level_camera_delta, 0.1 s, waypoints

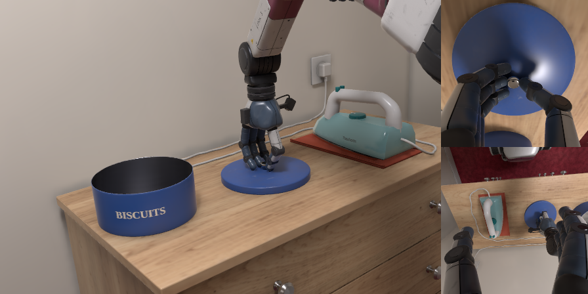R 282 39 1011, 0 100 0, -81 0 -58, 126, tips 0 -75 145, 23 74 147, 0 74 147, -23 74 147. L 67 391 1053, 0 100 0, 56 0 -83, 17, tips 0 16 143, 23 -14 145, 0 -18 146, -23 -14 145. Camera 426, -3 31 95, 100 8 0

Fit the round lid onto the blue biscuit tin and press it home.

R500500500 L493461497500499500485t500494498i500503500m500509499r500502500
